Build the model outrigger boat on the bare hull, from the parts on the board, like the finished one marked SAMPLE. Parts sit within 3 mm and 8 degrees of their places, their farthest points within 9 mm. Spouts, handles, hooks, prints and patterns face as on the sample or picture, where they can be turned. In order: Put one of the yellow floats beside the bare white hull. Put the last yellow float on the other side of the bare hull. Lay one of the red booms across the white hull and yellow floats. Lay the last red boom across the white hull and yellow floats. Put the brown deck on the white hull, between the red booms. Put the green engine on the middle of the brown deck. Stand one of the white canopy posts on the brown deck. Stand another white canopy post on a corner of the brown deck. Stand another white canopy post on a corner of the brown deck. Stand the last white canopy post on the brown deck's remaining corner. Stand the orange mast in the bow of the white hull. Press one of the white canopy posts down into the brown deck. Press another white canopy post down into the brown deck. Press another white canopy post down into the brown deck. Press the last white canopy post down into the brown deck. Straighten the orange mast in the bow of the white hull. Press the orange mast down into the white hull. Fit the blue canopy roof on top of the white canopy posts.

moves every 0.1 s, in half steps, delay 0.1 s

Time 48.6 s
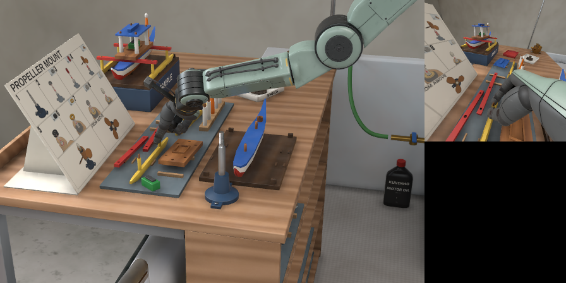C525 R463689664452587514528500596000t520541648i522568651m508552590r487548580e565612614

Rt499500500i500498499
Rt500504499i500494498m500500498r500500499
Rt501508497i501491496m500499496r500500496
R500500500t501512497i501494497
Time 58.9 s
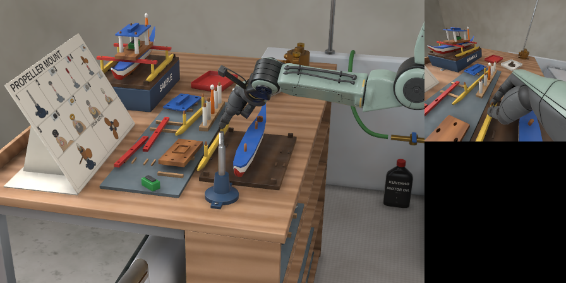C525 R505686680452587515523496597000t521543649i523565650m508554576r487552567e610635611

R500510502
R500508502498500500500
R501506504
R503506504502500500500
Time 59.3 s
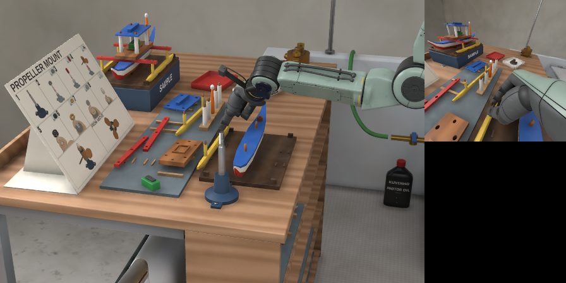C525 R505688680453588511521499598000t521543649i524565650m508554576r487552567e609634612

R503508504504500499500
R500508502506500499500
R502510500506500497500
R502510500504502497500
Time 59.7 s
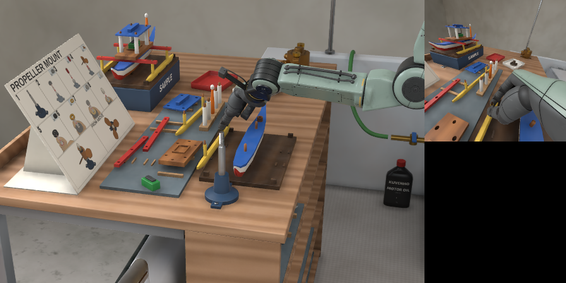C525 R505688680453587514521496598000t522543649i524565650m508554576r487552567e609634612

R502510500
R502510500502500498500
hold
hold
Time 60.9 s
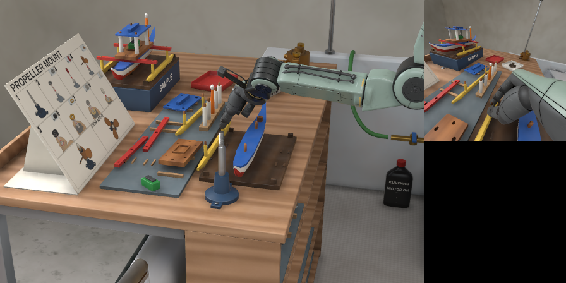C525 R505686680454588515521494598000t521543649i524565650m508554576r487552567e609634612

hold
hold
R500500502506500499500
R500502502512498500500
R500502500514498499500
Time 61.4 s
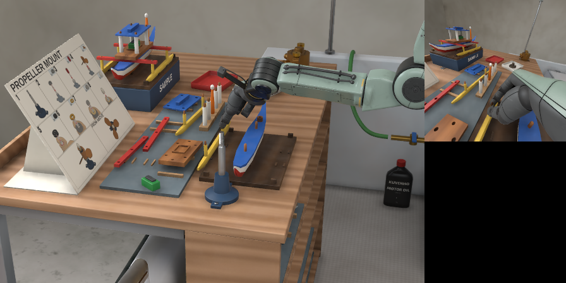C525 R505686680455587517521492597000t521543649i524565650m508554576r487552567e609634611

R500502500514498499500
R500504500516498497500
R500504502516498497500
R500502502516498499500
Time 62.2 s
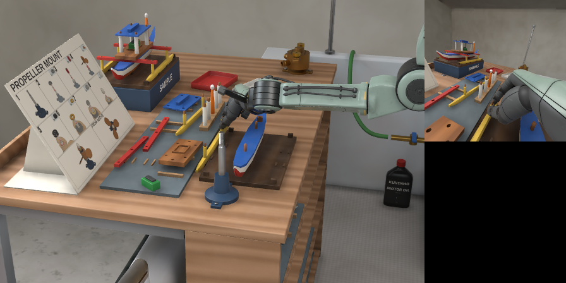C525 R505687681455583534518471594000t522544649i523566650m508554576r487552567e610635610

hold
R502500502502500500500
hold
hold
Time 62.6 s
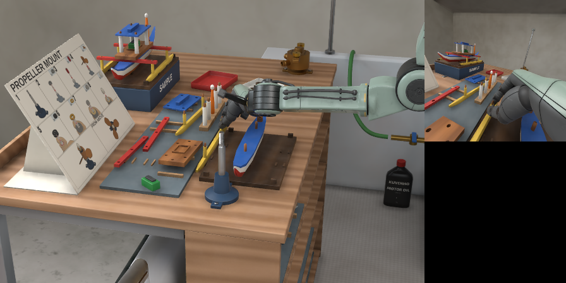C525 R505687682455582537517468593000t522544649i523566650m508554576r487552567e610635610

hold
hold
R498500500499500494500
R496500501498498488500t500515495i501484494
R494500501497498484500
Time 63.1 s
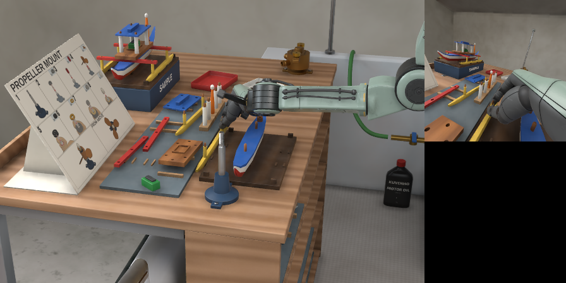C525 R505687682458583536516468593000t522544648i523566650m508554576r487552567e610635610

R494500501495498483500
R494498501495498485500
R496500501497498484500
R496500501497498482500
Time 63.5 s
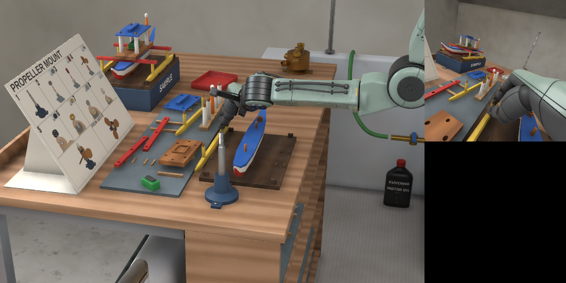C525 R504687682466588533512469594000t522544648i522566651m508554576r487552567e606634611

R496500501495498483500
R496500501495498485500t499514495
R494500501495496485500
R494500501497496482500
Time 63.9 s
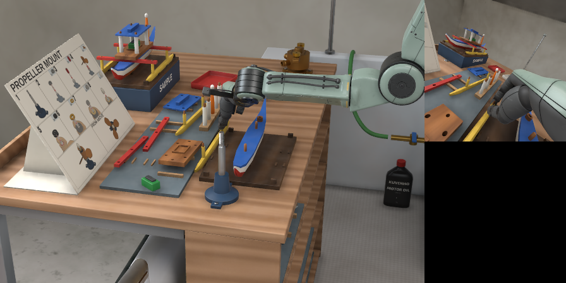C525 R503687682478593529506471596000t522544648i522567651m508554576r487552567e601632612

R496500501497498484500
R496500501495498487500
R496500503496498489500
hold
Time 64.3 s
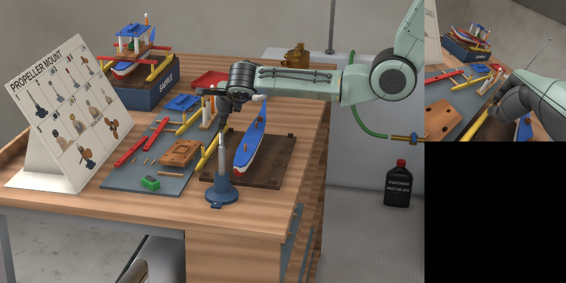C525 R503687682488596526500474597000t522544648i522566651m508554576r487552567e596630614

R500502500499500496500
Rt498514495i503483494
hold
hold
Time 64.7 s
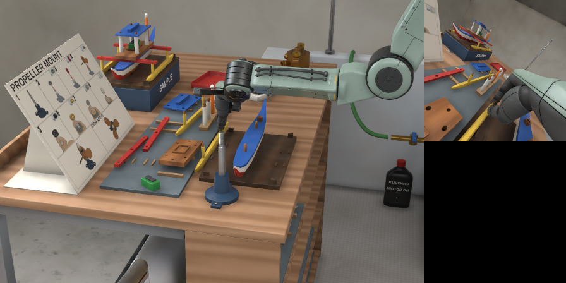C525 R503688682491596525500474597000t522544648i522567651m508554576r487552567e594630614

hold
hold
R498504500498496500500
R496508501496494499500
R498512500493492497500t497513496
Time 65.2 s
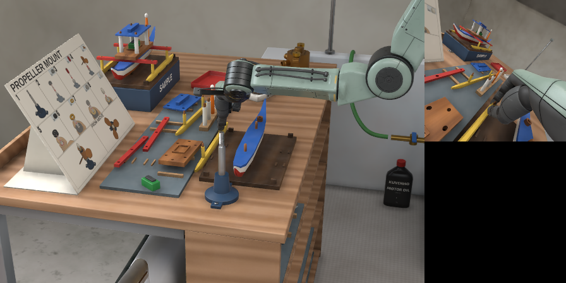C525 R502688682490596525499475597000t521545648i522567651m508554576r487552567e595630615

R498516498492492499500
R498518498
R498512500498498500500t502511496i502488495
R501508504
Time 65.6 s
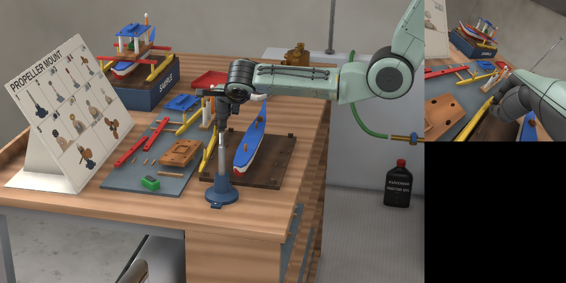C525 R502691682490597520494480598000t518548647i523561649m508554576r487552567e595630615

hold
hold
R500500500
R500494500t502510497i502489496
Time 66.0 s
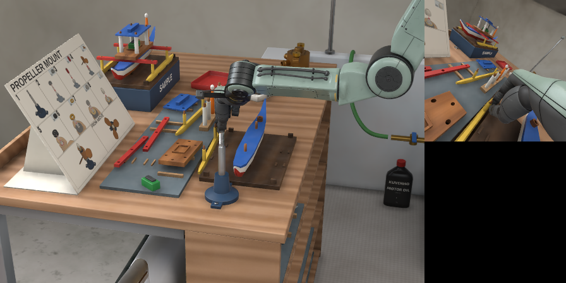C525 R502692683490598519494480598000t519548647i523561649m508554576r487552567e595630616

R502472498t501502499i500498499m500499504r500498504
R503456495t500488501i498513501m500498509r500496508
R503454495t500481501i498521501m500500508r500498507
R501464496i498519501m499501506r500498508
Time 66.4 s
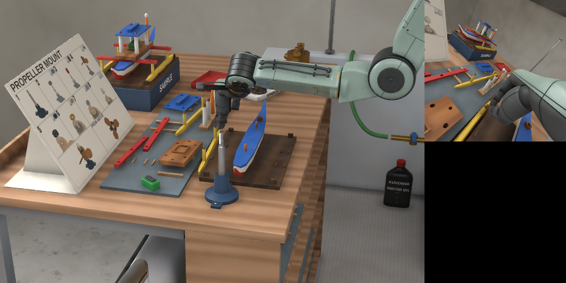C525 R502685682490598520494480598000t519542648i522568650m508552582r487549573e596630615

R500478498m499502504r500500506
R500490500t500498500m500500503r500500504
Rm500500502
R500498500m500499502
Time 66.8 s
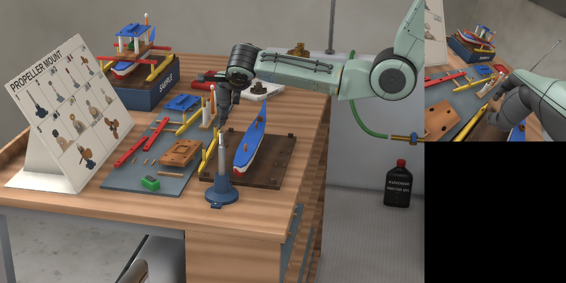C525 R502681682490598519494480598020t519529648i520583650m508553588r487549580e597631615

hold
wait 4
R497486486499502504500
R496470470496506511500
R496454456493508518500
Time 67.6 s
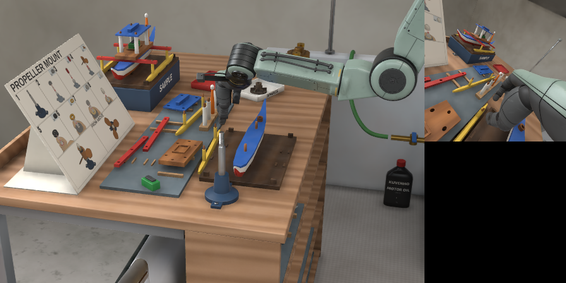C525 R502680680489597519494480598019t519530648i520583650m508552589r487549580e597631614

R496444444492510522500
R494436436490512524500
R492432432490514524500
R491434430488514525500
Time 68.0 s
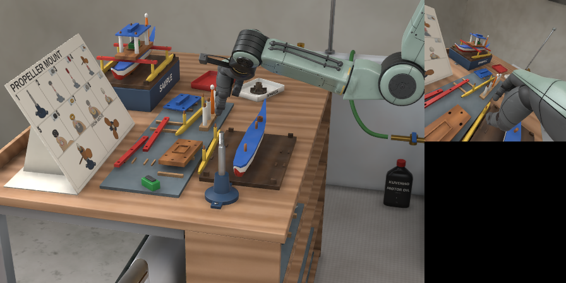C525 R501670670477596516503485599019t519530648i520583650m508552589r487549580e601632611

R491434430488512525500
R492438436490510522500
R494446444491510520500
R494460458493508516500
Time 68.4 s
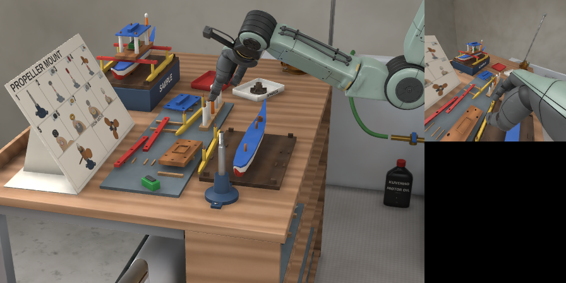C525 R498653653458590511516495599019t519530648i520583650m508552589r487549580e602633607

R495472471496506511500
R495486487
R497496496
hold
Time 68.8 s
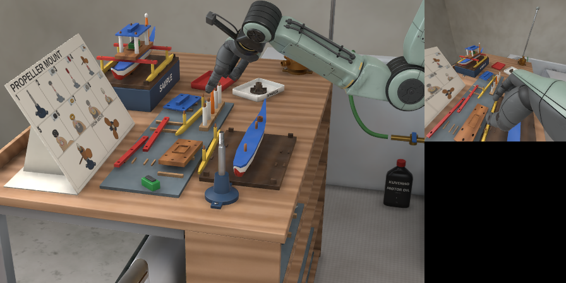C525 R497646647451586511521499598019t519530648i520583650m508552589r487549580e601633605

hold
R500504500
R500512500e502512500
R500526500e500528500
R500538500e500540500
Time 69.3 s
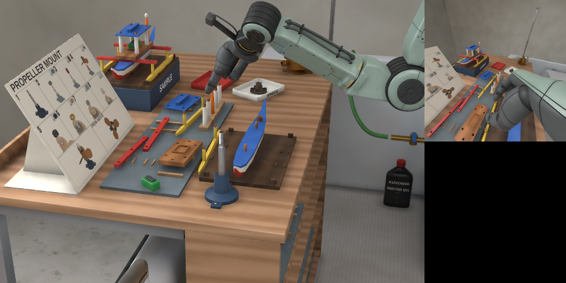C525 R497647647451587511521500598019t519530648i520583650m508552589r487549580e601633605

R500546500e502544500
R500554500e506544501
R500548500e504542499
R500540500e502540500
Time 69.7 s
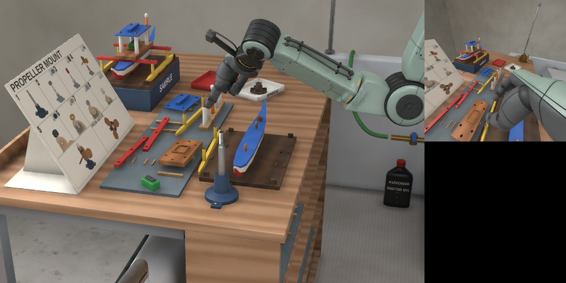C525 R497658647451587511521500598019t519530648i520583650m508552589r487549580e602643605

R500536500e500540500
R500540500e500540500
R500538500e500540500
R500540500e502540500
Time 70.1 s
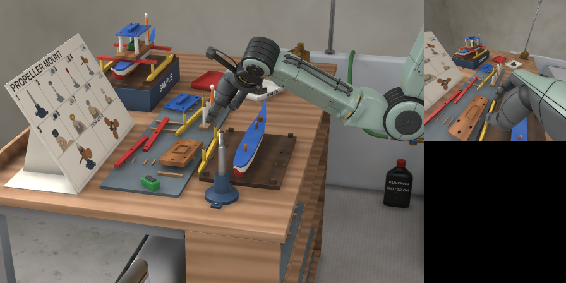C525 R497667647451587511521500598019t519530648i520583650m508552589r487549580e602652605

R500538500e500540500
R500540500e500540500
R500538500e500540500
R500540500e500540500
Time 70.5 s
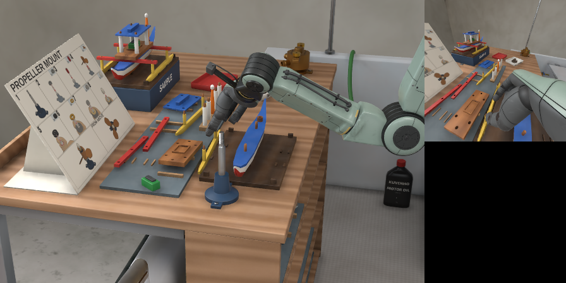C525 R497676647451587511521500598019t519530648i520583650m508552589r487549580e602660605

R500536500e500540500
R500526500e496538501
R500512500e496524501
hold
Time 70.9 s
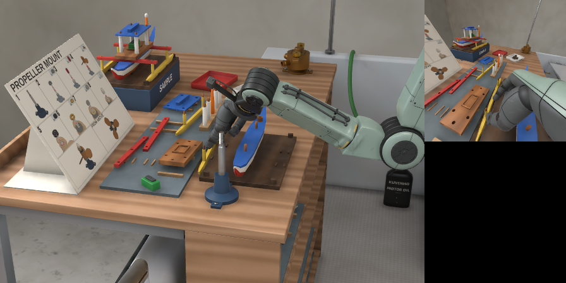C525 R497683647451587511521500598019t519530648i520583650m508552589r487549580e601669605

hold
hold
hold
hold
hold
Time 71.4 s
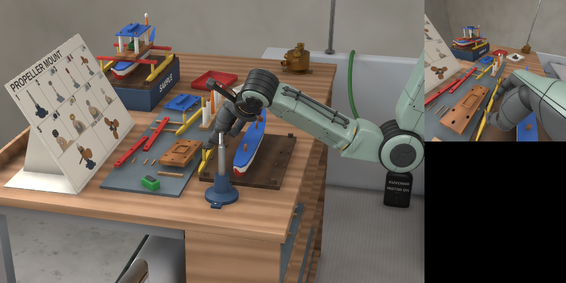C525 R497684647451587511521500598019t519530648i520583650m508552589r487549580e601670605

hold
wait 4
R494510501t500503500i500496500
R488522502t500504500
R482528503
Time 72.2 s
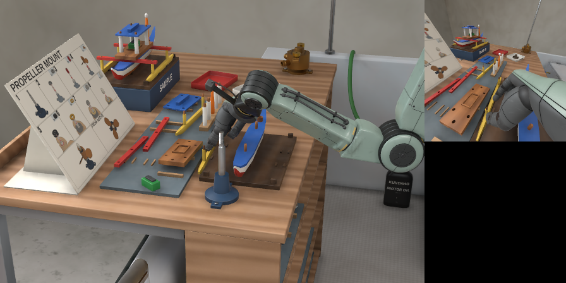C525 R496685647451587511521500598016t519531648i520581651m508552589r487549580e601670605

R483530505498500500500i500496499r500500499
R487524505t501505499i501493498m500500497r500500497
R492516501t500501500i499500500m500500501r500499500
R496508501t500501500i500499500m500500501r500500501
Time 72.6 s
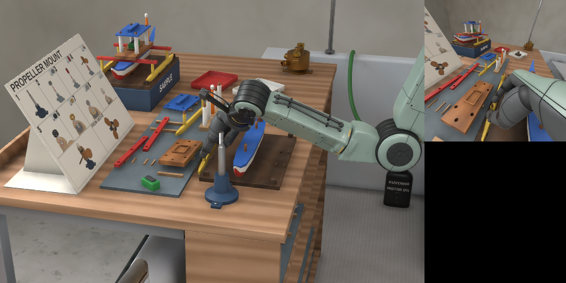C525 R492691648451587510521501598009t520536648i521575649m508552588r487549578e600670606

R498504500t500503499i500496499m500500499r500500499
Rt500499500i500501500m500500501r500500501
Ri500504501m500500501r500500501
hold
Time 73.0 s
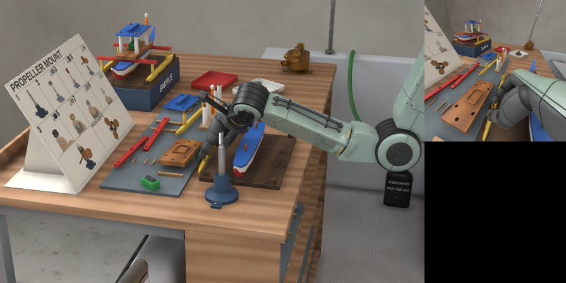C525 R492692648451587510521501598008t520536648i521576649m508552589r487548579e599670606

Rt500499501
Ri500499500
Rt500504500i500495500
Rt500505500
Rt500505500i500495500
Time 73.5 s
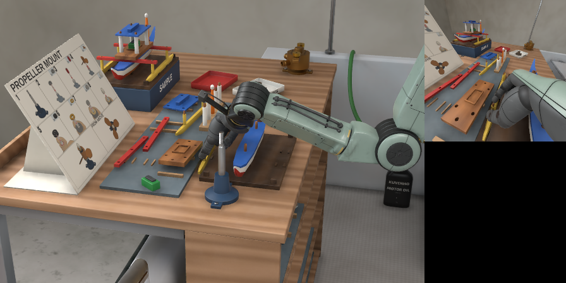C525 R492692648451587510521501598009t520536649i521576650m508552590r487548580e599670606

Rt500504500i501495500
Rt500504500i501495500
Rt500504500i501495500
Rt499504500i500495500
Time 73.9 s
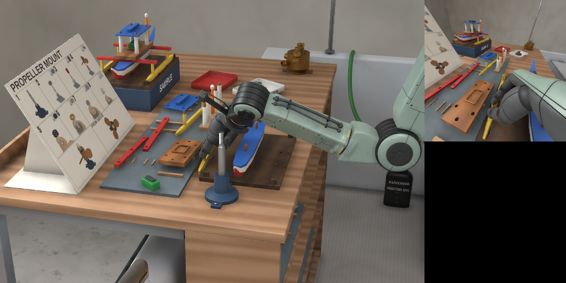C525 R492692648451587510521501598001t520541649i522570651m508552590r487548580e600670606

Rt499504500i500495500
Rt500502499i500496499
Rt501506498i501493497m500500498r500500498
Rt501509497i502490496m500499496r500500496
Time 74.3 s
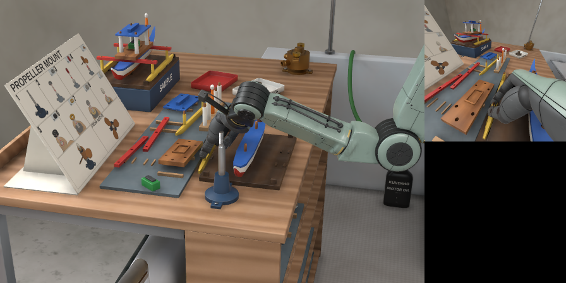C525 R492692648451587510521501598000t519543649i522567651m508552590r487548580e599670606

hold
Rt501510497m500500496r500500496
R500498500m500500496r500500497
Rm500500496r500500497
